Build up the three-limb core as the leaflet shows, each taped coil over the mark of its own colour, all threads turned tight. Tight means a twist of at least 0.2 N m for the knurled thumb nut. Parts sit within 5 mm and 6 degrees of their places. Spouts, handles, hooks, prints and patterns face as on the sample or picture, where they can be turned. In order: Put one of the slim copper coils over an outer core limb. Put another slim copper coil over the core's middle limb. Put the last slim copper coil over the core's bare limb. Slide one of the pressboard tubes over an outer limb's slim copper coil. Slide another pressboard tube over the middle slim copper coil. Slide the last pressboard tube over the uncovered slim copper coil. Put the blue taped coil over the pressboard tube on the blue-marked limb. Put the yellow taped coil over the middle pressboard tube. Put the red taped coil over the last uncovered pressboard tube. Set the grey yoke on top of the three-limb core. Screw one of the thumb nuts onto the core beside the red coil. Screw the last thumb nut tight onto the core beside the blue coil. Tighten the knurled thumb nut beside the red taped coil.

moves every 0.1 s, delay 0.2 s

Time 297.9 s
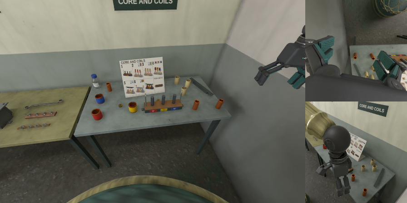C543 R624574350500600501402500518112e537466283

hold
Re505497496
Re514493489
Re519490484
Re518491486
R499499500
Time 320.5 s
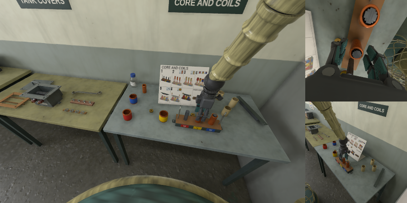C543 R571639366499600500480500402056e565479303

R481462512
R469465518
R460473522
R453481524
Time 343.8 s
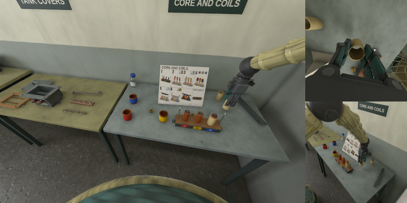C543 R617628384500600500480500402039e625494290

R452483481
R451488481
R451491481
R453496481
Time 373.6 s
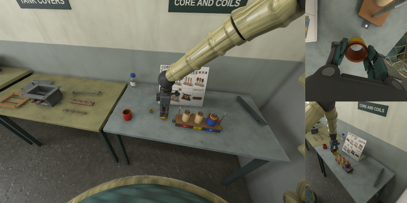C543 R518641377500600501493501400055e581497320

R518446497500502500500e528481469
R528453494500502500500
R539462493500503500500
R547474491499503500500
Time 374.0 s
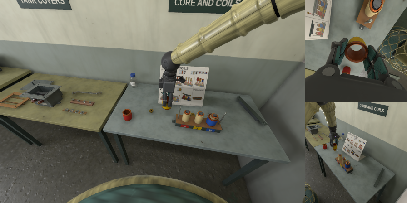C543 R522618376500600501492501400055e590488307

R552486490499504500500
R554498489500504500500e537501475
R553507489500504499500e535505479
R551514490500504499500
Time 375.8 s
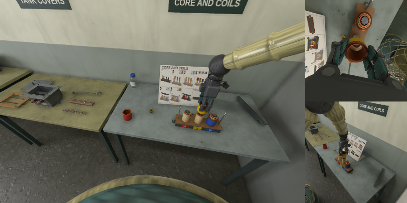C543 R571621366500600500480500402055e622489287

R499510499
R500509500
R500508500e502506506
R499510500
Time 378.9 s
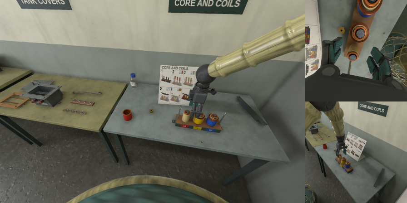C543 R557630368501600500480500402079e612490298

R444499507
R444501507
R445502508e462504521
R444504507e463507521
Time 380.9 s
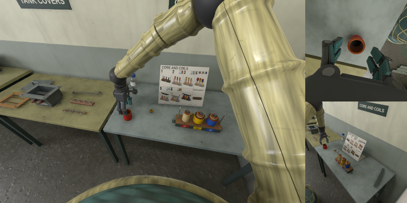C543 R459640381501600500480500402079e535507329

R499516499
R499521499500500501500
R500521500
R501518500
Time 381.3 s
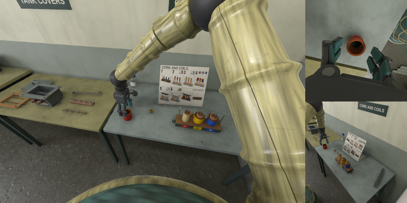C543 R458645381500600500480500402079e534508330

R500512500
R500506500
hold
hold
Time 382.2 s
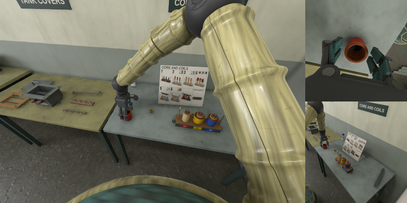C543 R459652381500600500480500402074e532513332

R500496500500500500495
R501488500
R507478499e513486494
R518470497e522480491
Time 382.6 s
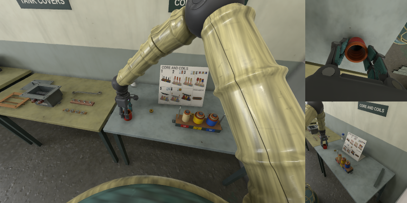C543 R459652381500600500480500402055e533512332

R529466497e531476488
R537466496e537475486
R542468495e540476485
R545470495e541477483
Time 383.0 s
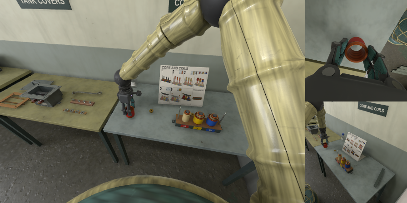C543 R466641380500600500480500402055e541505328

R546471495500500499500e541479482
R546472495
R547473495
R547475494
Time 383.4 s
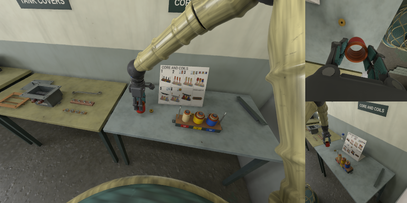C543 R487627377500600501480500402055e563492319

R548476495
R548478495
R549479495e544492478
R550480494
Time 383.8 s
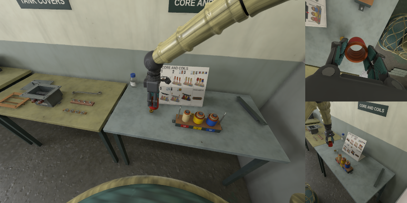C543 R505618375500600501480501402055e576487312

R550482495
R551484494
R551489494
R551495494e538504479
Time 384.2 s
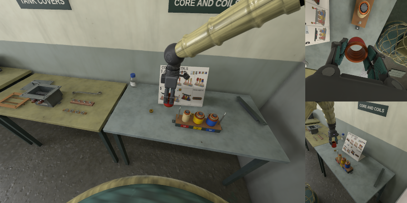C543 R526611373500600500480500402055e594484301

R545505496
R534516497
R519522498
R507522499
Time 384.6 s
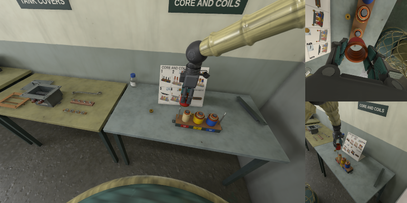C543 R548610370499600500480500402055e612486292

R501517500
R499511500
R499505500
hold
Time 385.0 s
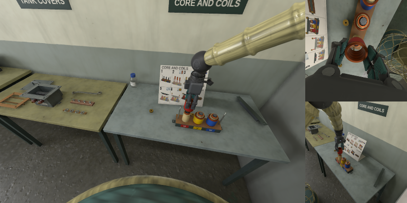C543 R552619370500600500480500402055e612488295

hold
R500498499
hold
R500500499
R499504499500500501500
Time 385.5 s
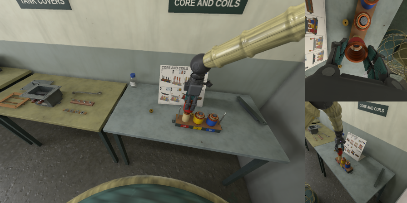C543 R552621370500600500480500402055e611488296

R499508498
R500510499
R500509499
R499507500e501505505
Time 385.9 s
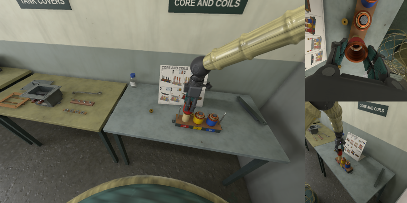C543 R552624369499600500480500402055e611490298

R499508500
R500513500
R500518499
R500522499
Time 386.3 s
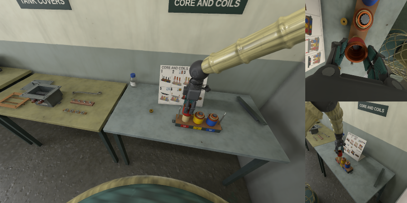C543 R552628369499600500480500402055e611491300

R500523500
R499521500
R499516500
R499510499
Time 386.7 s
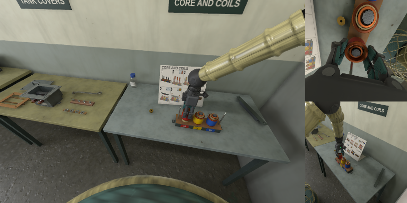C543 R552640369499600500480500402055e608496306

R500505499
hold
hold
R500498500
hold
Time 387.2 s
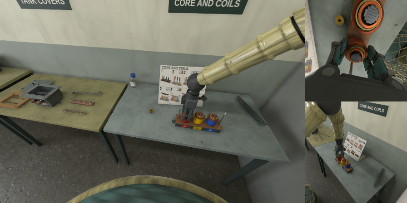C543 R552643369499600500480500402055e607497309

hold
hold
R499500500500500500519
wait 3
R500497500
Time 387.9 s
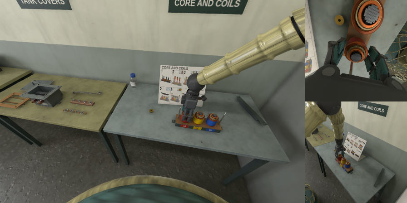C543 R552643369499600500480500402074e606497309

R501489500
R504479501500501500500
R511469502500503500500
R522466504500506500500
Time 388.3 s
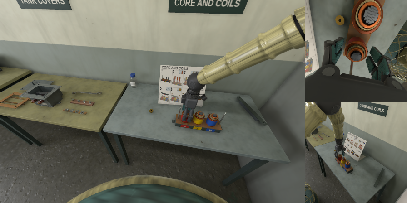C543 R552640369499600500480500402074e608495305

R535471507500511500500e525493473
R545479509500514500500
R549487510499515500500
R550491511499515499500
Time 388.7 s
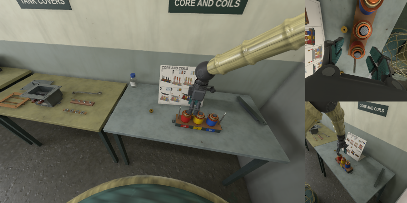C543 R561628371499600501471500404074e615491297

R551496510500515499500e519504487
R552499510500515499500e519506488
R553502511500515499500e517507491
R551503511500516499500
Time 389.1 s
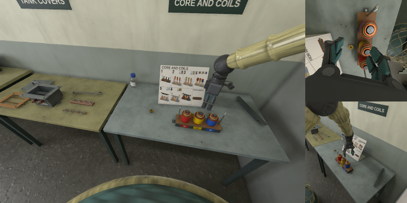C543 R586624376499600500447500415074e627493288

R550504511500516499500
R550506510500515499500
R551507510500515499500e514512498
R551508510500515499500
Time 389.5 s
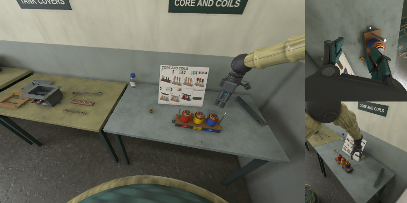C543 R605625380499600500431499427074e631496286

R551509510500515499500
R550509511500515499500
R550510511501515499500
R550511510501516499500e513517504
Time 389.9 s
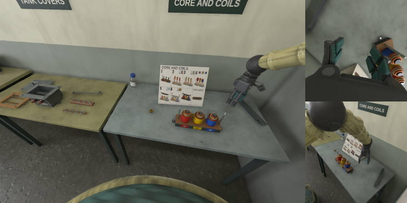C543 R628628384499600500417499445074e637502286

R550511510500515500500
R550513510500515500500
R548514510500515499500
R543513509500513499500
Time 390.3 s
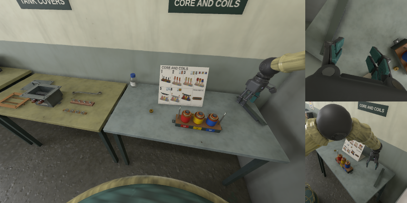C543 R650633388499600500406499465074e643510288

R535511507500510499500
R525509504500508499500
R514506503501505499500
R507504502501503499500
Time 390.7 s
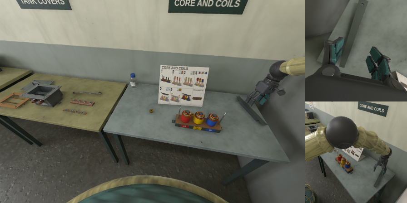C543 R669639391499600499401499484074e646518292

hold
hold
hold
hold
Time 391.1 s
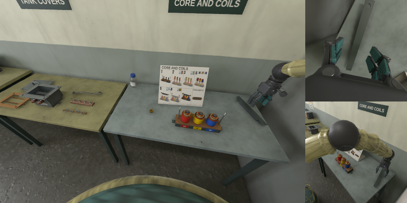C543 R673641392500600500401500490074e646520293

hold
R499499500
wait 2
R498507499501500500474
R497515499e506509500
R498523499e506513503
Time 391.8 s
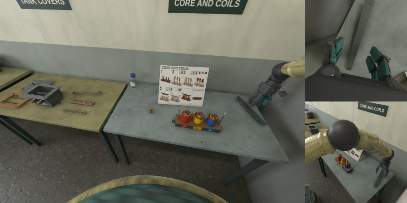C543 R673641392500600500401500489074e646520293

R500526500e503514507
R500525500e502513507
R499520500e502511506
R499514500e501508504
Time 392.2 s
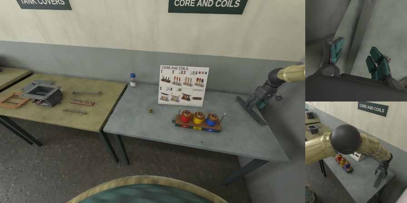C543 R673650392500600501401500489074e648525295

R499509500e501506503
Re500502501
hold
hold
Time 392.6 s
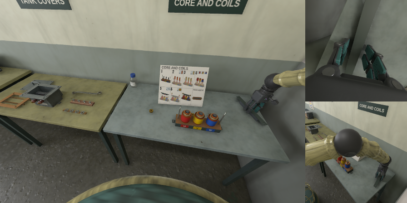C543 R673657392500600501401500489048e649529297

hold
R500500500500499501472
hold
R500500500500500500500
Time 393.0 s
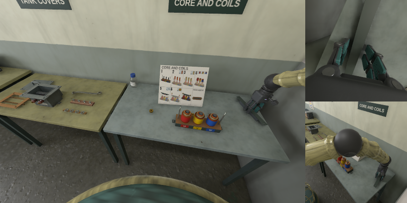C543 R673657392500600501401500489048e649529297

R499499500
hold
hold
R499498499
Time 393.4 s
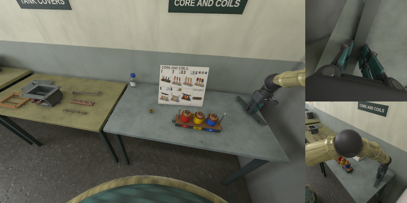C543 R673657392499600501401500489026e649529297

R499490499500500500490
R497479499500499500500
R489464498501496499500
R478454496501493499500
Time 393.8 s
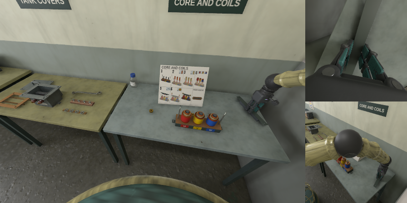C543 R672657391499600500401499489026e649529296

R466448492500489500500
R459453490500486500500
R455461488501485500500
R454468487500484500500
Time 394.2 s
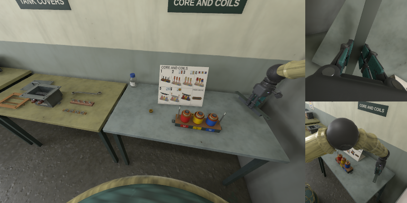C543 R662640389499600501403499476026e645517291

R453471487500483500500e493479485
R451472487500483500500
R450473486500483500500
R450474486500482500500
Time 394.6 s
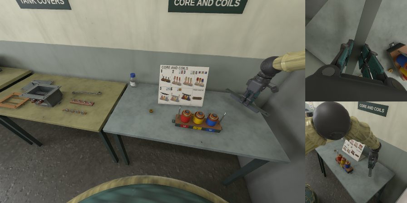C543 R643629384500600500412500453026e642506284

R448477487500482501500
R449479487500482501500e493487492
R449481486500482500500e493488494
R449481486501482500500
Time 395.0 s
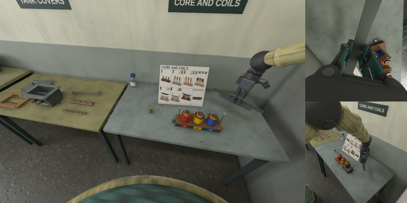C543 R619621378500600500430500429026e637496279

R448483486501482500500
R448486485500482501500
R448489485499482501500e490494503
R449492486500482500500e489495505
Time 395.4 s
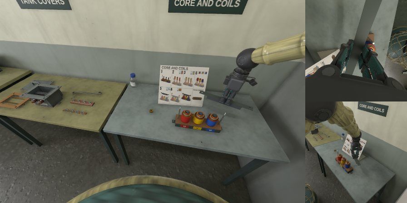C543 R600616373500600500449501414026e633492278

R452498487500483500500
R457503488500485501500
R469508491500489501500
R483511495500494501500
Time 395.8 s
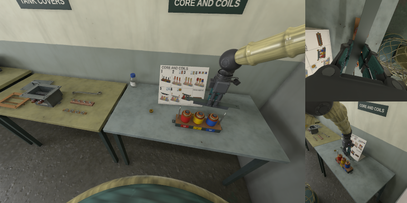C543 R579616367501600500473500404026e627489281

R493509498
R498504500
R500499500
hold
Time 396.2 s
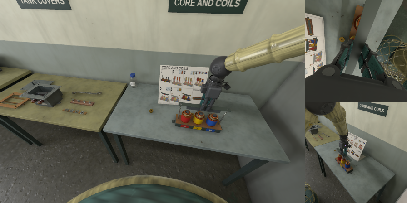C543 R572622365500600499480499402026e624490286

hold
hold
R499496499501500501500
R499498498501500502500
R499499498501500503500
